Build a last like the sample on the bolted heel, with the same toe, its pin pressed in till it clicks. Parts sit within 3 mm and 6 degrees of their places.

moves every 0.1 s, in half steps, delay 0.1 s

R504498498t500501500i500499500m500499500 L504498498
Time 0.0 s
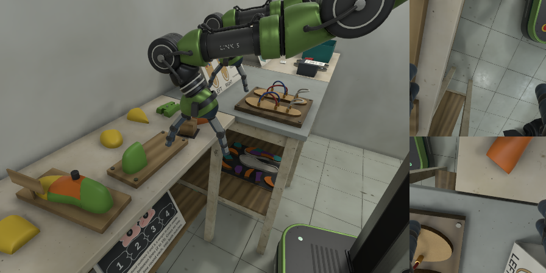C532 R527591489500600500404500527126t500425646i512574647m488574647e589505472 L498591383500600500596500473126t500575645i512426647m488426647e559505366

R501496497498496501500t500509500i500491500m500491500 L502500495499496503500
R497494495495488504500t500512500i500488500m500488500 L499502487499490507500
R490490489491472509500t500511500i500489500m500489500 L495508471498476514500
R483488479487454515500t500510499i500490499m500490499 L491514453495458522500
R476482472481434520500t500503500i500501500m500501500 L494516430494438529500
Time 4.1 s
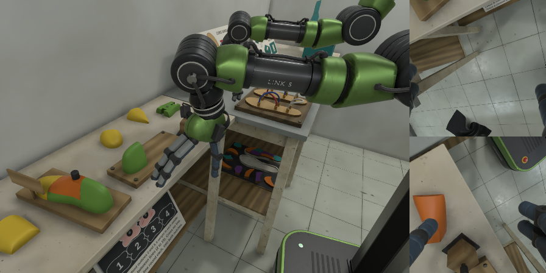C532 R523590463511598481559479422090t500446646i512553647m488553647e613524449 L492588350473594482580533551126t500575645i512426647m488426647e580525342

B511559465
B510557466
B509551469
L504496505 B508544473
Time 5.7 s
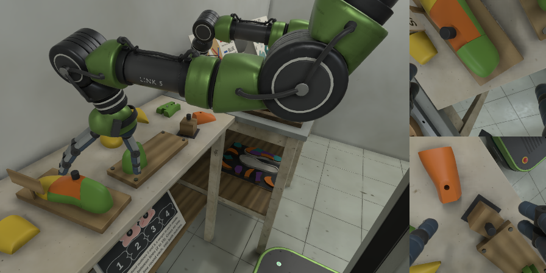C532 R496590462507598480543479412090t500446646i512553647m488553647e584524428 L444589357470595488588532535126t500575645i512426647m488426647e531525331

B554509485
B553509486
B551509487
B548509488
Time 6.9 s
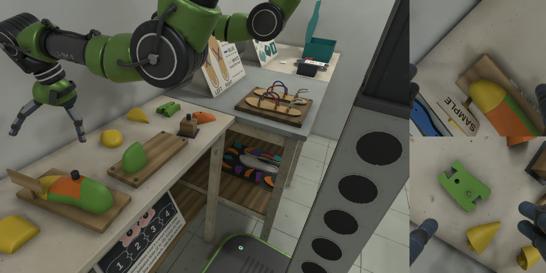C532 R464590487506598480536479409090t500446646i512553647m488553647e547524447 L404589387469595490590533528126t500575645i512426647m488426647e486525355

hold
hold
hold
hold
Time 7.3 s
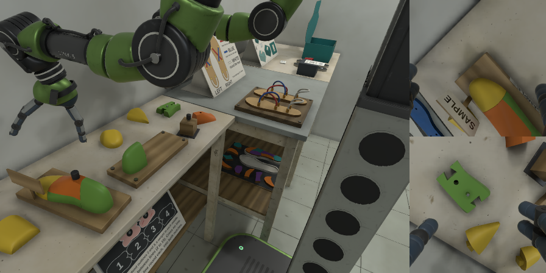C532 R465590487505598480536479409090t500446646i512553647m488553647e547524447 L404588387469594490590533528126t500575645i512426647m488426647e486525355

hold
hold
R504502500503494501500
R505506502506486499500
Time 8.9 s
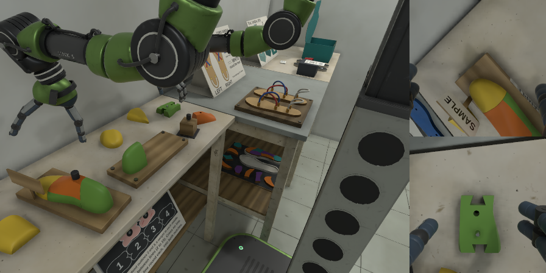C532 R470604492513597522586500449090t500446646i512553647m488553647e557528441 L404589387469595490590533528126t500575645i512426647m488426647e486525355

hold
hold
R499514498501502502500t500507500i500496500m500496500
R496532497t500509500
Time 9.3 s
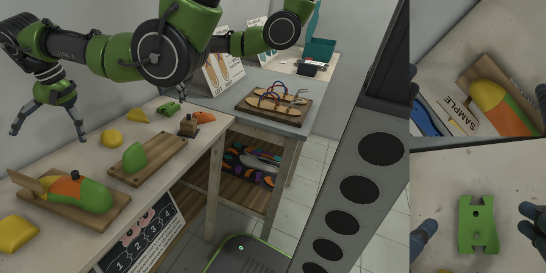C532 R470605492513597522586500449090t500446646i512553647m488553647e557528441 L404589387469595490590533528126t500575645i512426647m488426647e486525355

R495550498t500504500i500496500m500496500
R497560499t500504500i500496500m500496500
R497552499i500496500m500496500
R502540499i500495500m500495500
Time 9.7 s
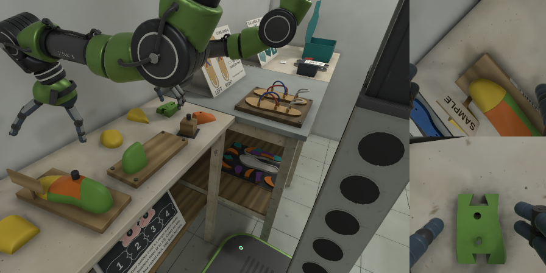C532 R469613492513597522586500448078t500453646i512548647m488548647e553527442 L404589387469595490590533528126t500575645i512426647m488426647e486525355

R502520499t500508499i500494500m500494500
Rt500501500i500498500m500498500
Rt500499500
hold
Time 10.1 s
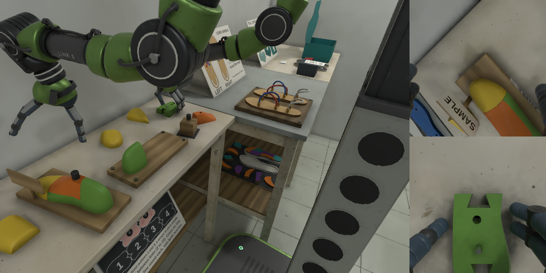C532 R469617492513597522586500448069t500457646i512543647m488543647e551526443 L404589387469595490590533528126t500575645i512426647m488426647e486525355

R502500499
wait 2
Rt500508500i500492500m500492500
Rt500512500i500488500m500488500
Rt500512500i500488500m500488500
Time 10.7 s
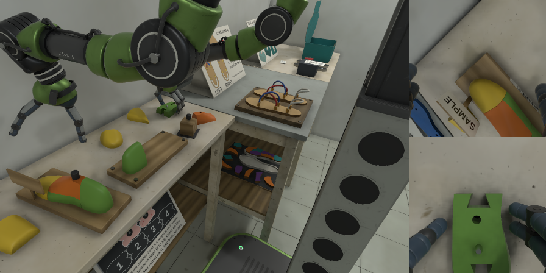C532 R469617491513597522586500448064t500459646i512540647m488541647e551526443 L404589387469595490590533528126t500575645i512426647m488426647e486525355

Rt500510500i500489500m500488500
Rt500507498i500495499m500495499
Rt500516495i500488497m500488497
Rt500526491i500481495m500481495
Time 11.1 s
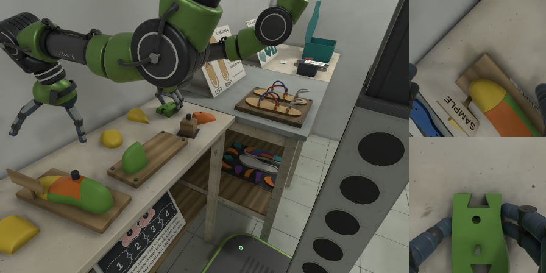C532 R469617491513597522586500448051t500466646i512533647m488534647e551526443 L404589387469595490590533528126t500575645i512426647m488426647e486525355

Ri500481495m500480495
R503490501t500526492i500479495m500478495
R502478499
R502462495496508502500
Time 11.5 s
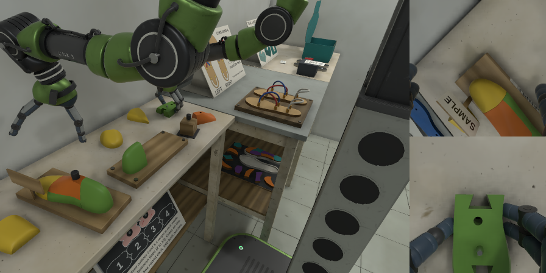C532 R469617492513597522586500448048t500468644i512533647m488534646e551526443 L404589387469595490590533528126t500575645i512426647m488426647e486525355

R499446483489518505500
R495440465478536510500
R490442445465556514500
R486450429452576516500
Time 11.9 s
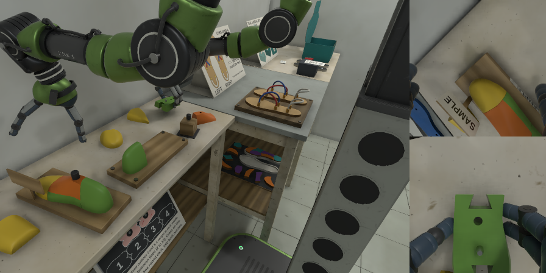C532 R469609488512598514579499439048t500468644i512533647m488534646e554527442 L404589387469595490590533528126t500575645i512426647m488426647e486525355

R483458417445590515500
R482466409443598511500
R482472407443602507500
R484478406446604503500
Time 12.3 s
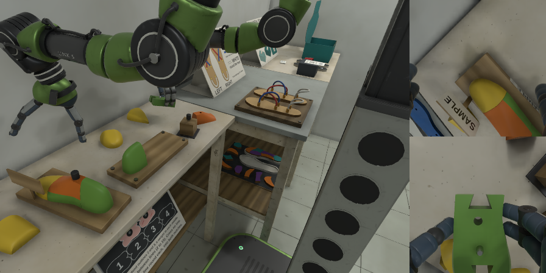C532 R466602474502598480541481411048t500468644i512533647m488534646e553527442 L404589387469595490590533528126t500575645i512426647m488426647e486525355

R484484406448606498500
R486490405452606492500
R488494404456608486500
R490498403459608479500
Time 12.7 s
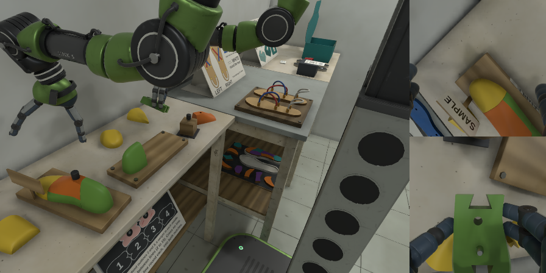C532 R462600458483589457486455412048t500468644i512532647m488534646e551526441 L404589387469595490590533528126t500575645i512426647m488426647e486525355

R492500402463608473500
R493500401467606467500
R496498402471602463500
R498496402476598458500
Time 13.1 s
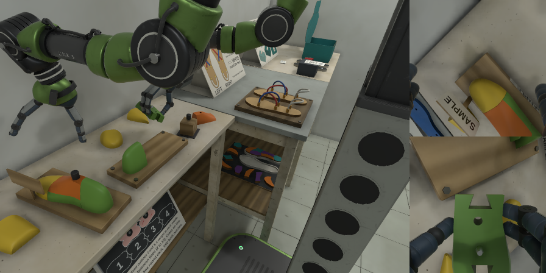C532 R460600441468583454434446448048t500468644i512532647m488534646e549526439 L404589387469595490590533528126t500575645i512426647m488426647e486525355

R500496402482594453500
R503496403488588451500
R508496404493584448500
R509498407498578448500
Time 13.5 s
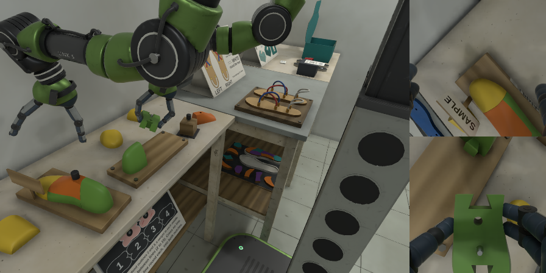C532 R460600426468588463407465496048t500468644i512532647m488534646e546525436 L404589387469595490590533528126t500575645i512426647m488426647e486525355

R509498412500570449500
R510506422503558454500
R506514433504546461500
R505522449504532471500
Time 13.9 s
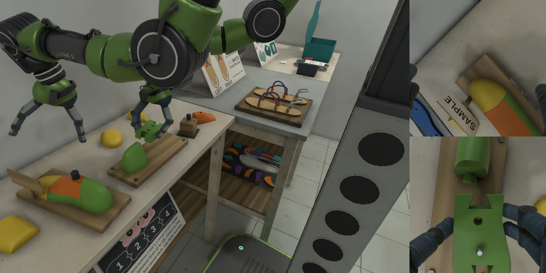C532 R461600412482595474406491532048t500468644i512532647m488534646e539522432 L404589387469595490590533528126t500575645i512426647m488426647e486525355

R502524466503520483500
R501520484
hold
R504504498
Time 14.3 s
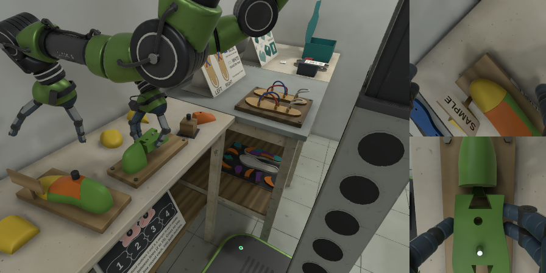C532 R461604406489597477410500543048t500468644i512532647m488534646e533518430 L404589387469595490590533528126t500575645i512426647m488426647e486525355

hold
Rt500524493i500478494m500477494
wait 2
R500498496501498502500
R498498492502496504500
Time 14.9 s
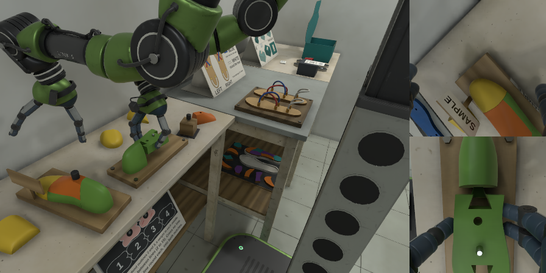C532 R461605406489597477410500543048t500468644i512532646m488534646e532518430 L404589387469595490590533528126t500575645i512426647m488426647e486525355

R499498487504496503500
R499500487504496503500
R501506493
R501510497
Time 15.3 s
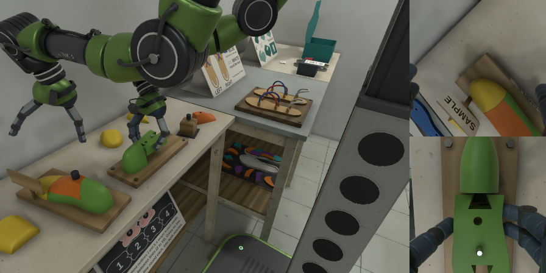C532 R461605404488597479409498541048t500468644i512532646m488534646e532518429 L404589387469595490590533528126t500575645i512426647m488426647e486525355

R503512501
R503512501
R504514500
R504514500
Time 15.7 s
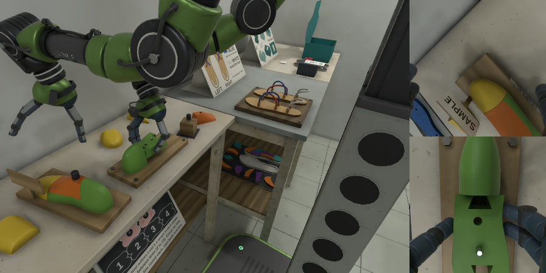C532 R461607404488597479409497541048t500468644i512532646m488534646e530517428 L404589387469595490590533528126t500575645i512426647m488426647e486525355

R503512501
R503512501
R503512501
R503514501
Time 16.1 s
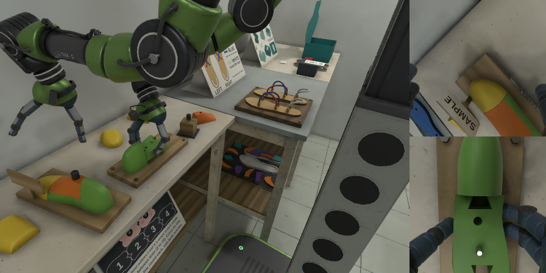C532 R461610404488597479409497541048t500468644i512532646m488534646e529516428 L404589387469595490590533528126t500575645i512426647m488426647e486525355

R503512501
R503512501
R502508499
R500504496
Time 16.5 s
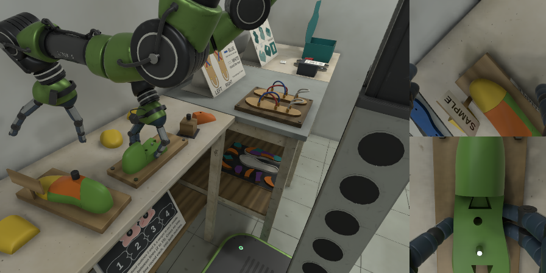C532 R461612404488597479409497541048t500468644i512532646m488534646e526514428 L404589387469595490590533528126t500575645i512426647m488426647e486525355

R499502494
hold
R503498501
hold
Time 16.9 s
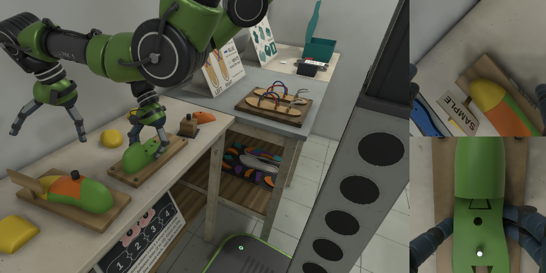C532 R460613404488597479409498541048t500468644i512532646m488534646e524512428 L404589387469594490590533528126t500575645i512426647m488426647e486525355

hold
hold
hold
hold
R504500498t500521495i500482496m500481496 Lt500497500i500503500m500503500
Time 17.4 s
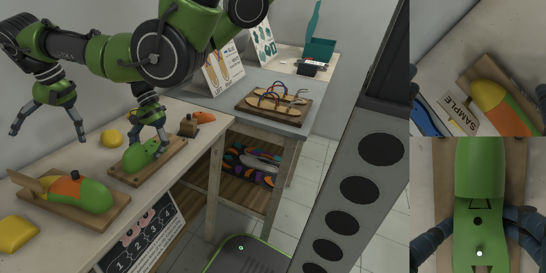C532 R460613404488597479409498541048t500468644i512532646m488534646e525513428 L404589387469595490590533528126t500575645i512426647m488426647e486525355

R504498498t500509499i500492499m500492499 L504498503t500489500i500511500m500511500
R504486498t500499500i500501500m500501500 L507502510502500499500t500488500i500512500m500512500
R504472500t500498500i500502500m500502500 L513506523505498496500t500489500i500511500m500511500
R503452505t500497500i500503500m500503500 L523512544508498494500t500489500i500511500m500511500
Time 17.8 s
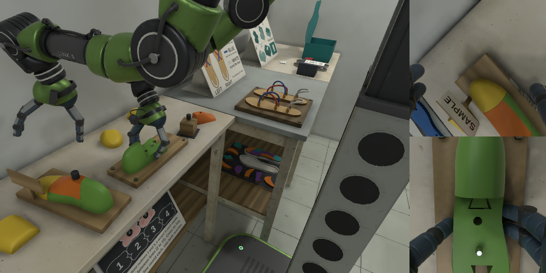C532 R461612404488597479409498541050t500467645i512533647m488535647e526513428 L404589387469595491590533528113t500566646i512436647m488436647e486525355

R503438516501504502500t500497500i500504500m500504500 L537518569513496490500t500497500i500502500m500502500
R503434545499512503500t500491500i500509500m500508500 L551526595517492485500t500484501i500512501m500512501
R501438577499522503500m500506500 L563532619522490481500t500496500i500504500m500504500
R499448615498534505500 L569534629523488478500t500497499
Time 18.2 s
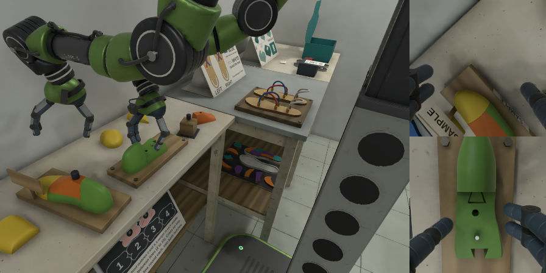C532 R460604406487597479410497543059t500462645i512538647m488539647e533518429 L409592397474596496591526531094t500556646i512444647m488444647e485525357

R498456645497542508500t500497501 L569534629525486477500t500493500i500505500m500505500
R502464663498548510500 L565532615521486479500t500479498i500516499m500516499
R504466668498550510500 L558532601519486480500t500502499i500499499m500499499
R509466668499550512500 L546532578515490484500t500509499
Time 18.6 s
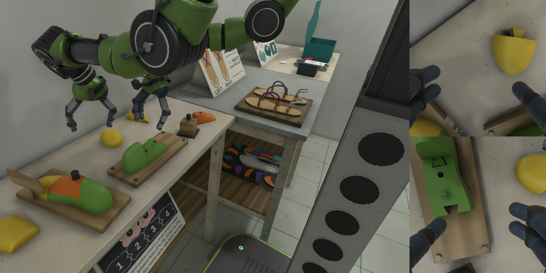C532 R459596427479596481421494561070t500456646i512543647m488543647e541523437 L420598417486599506591511540073t500544646i512454647m488454647e484523362

R513464669499548512500 L535536554510492489500i500491500m500491500
R517462667500546513500 L519532531t500506500
R521458667501544513500 L510526513503498496500
R527454664502542514500 L504516505
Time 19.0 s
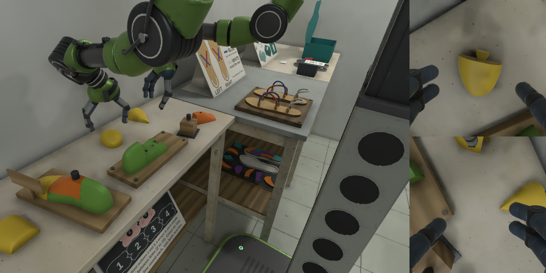C532 R460591455468594487441491580070t500456646i512543647m488543647e548525445 L426604429493599512589501546086t500552645i512449647m488449647e482521367

R532450662504540514500
R535448658505538515500
R539446652505536515500
R539448639507534514500
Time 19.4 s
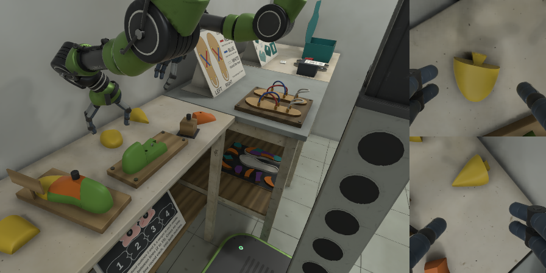C532 R464583482459591497462486591070t500456646i512543647m488543647e553525451 L426606429494599512589500546088t500553645i512448647m488448647e481520368

R538452623506528513500
R532458600507522510500
R527466580506518508500
R519474555505514506500
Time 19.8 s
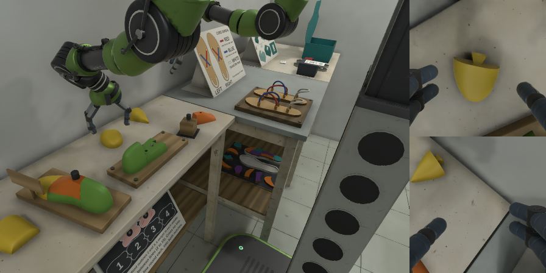C532 R470575503453588507479481596070t500456646i512543647m488543647e556525457 L426606429494599512589500546088t500553645i512448647m488448647e481520368

R514482535
R509490518
hold
hold
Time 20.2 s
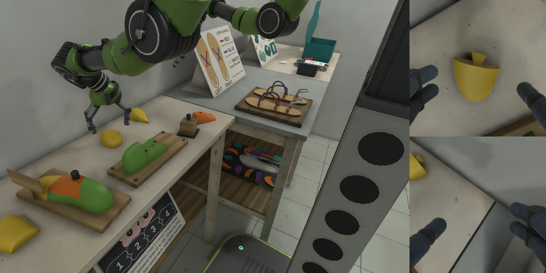C532 R473572511451586511485479597070t500456646i512543647m488543647e557525459 L426606429494599512589500546088t500553645i512448647m488448647e481520368

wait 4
R501498497
hold
hold
R501498497 L501514497t500496500i500502500m500502500
L500530496500502500500t500486500i500510500m500510500
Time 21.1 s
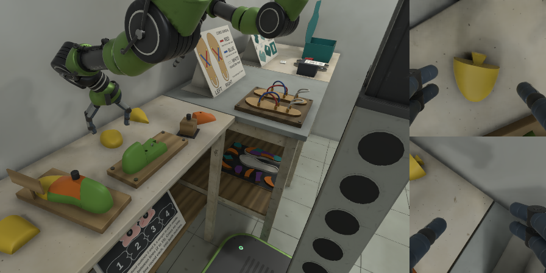C532 R473572512451586511485479597070t500456646i512543647m488543647e557524459 L426606429494599512589500546088t500553645i512448647m488448647e481520368

L500548496t500495500i500503500m500503500
L500556496t500502500
L501550497i500497500m500497500
L503536496
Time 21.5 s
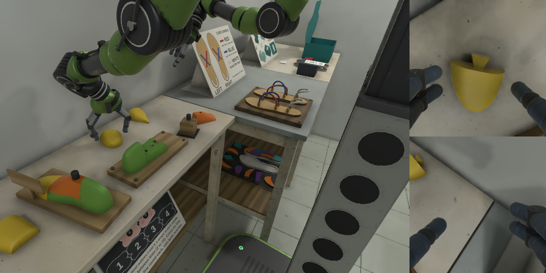C532 R473572511451586511485479597070t500456646i512543647m488543647e557524459 L426614429494599512589500545078t500548646i512452647m488452647e477517370

L504520498t500501500
hold
hold
hold
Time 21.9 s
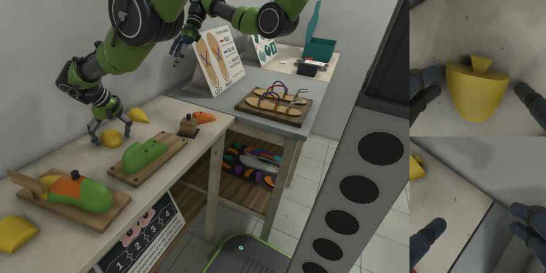C532 R473572512451586511485479597070t500456646i512543647m488543647e557524459 L426617429494599512589500545082t500550646i512451647m488451647e473514373

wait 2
Lt500492500i500508500m500508500
Lt500488500i500512500m500512500
Lt500488500i500512500m500512500
Lt500489500i500511500m500512500
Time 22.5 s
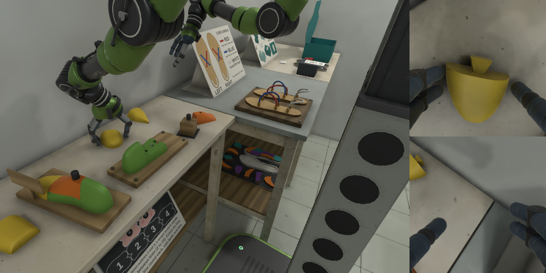C532 R473572512451586511485479597070t500456646i512543647m488543647e557524459 L426618429494599512589500545070t500544646i512457647m488456647e473514373

Lt500495499i500504499m500502499
Lt500485497i500512498m500507499
Lt500475493i500520496m500514497
Li500522496m500516498
L501490497t500474493i500526495m500520496
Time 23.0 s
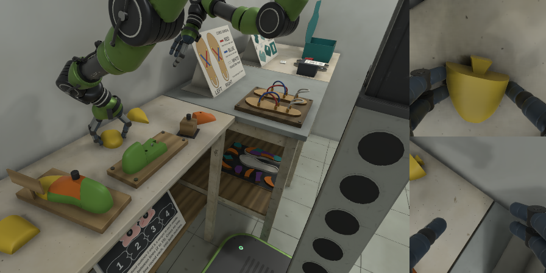C532 R473572512451586511485479597070t500456646i512543647m488543647e557524459 L426618429494599512589500545059t500537645i512460647m488462646e473514373

L501476497i500527495
L504464498502508504500
L509458500504520509500
L513458505508540516500
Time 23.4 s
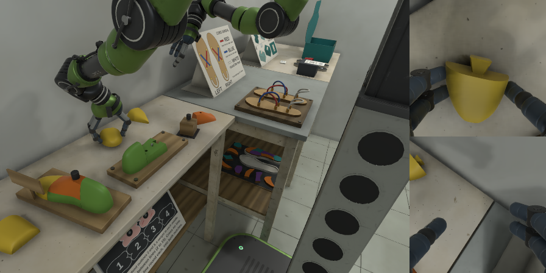C532 R472572512451586511485479597070t500456646i512543647m488543647e557524459 L426615429493599512590500544058t500537645i512460647m488463646e476516371

L519464509510562526500
L523470511514582533500
L527476511514596540500
L532476511515604542500
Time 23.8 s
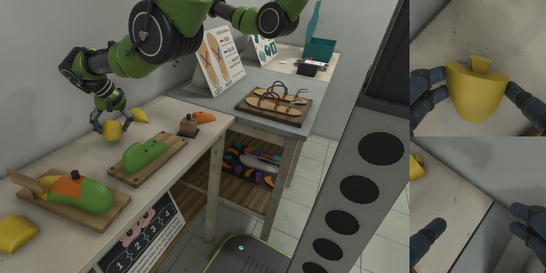C532 R473572511451586511485479597070t500456646i512543647m488543647e557524459 L428609430486597521598511517058t500537645i512460647m488463646e483521368

L536478510513608542500
L541478507511610541500
L542480505508610540500
L545482501505610539500
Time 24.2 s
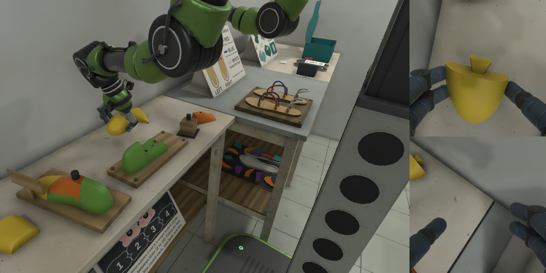C532 R473572512451586511485479597070t500456646i512543647m488543647e557524459 L433606433481590538586534462058t500537645i512460647m488463646e492525364

L546484498503612539500
L548486495499612536500
L551488491497612535500
L552490489494612534500
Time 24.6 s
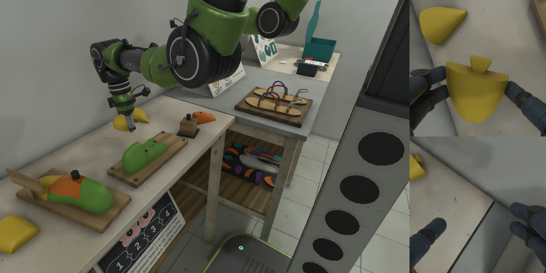C532 R473572512451586511485479597070t500456646i512543647m488543647e557524459 L440603433490586550538550422058t500537645i512460647m488463646e500528360

L551490487491612533500
L550490485489612532500
L551490482484612532500
L551492481481612531500
